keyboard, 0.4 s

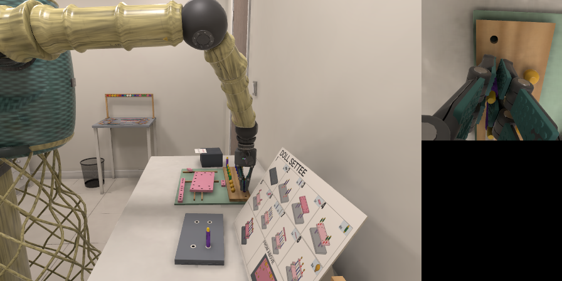R 138 441 1019, 0 100 0, -97 0 22, 5. Base. Camera 493, 0 25 97, 100 0 0

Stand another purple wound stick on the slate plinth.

> a2 r20 s4 x3
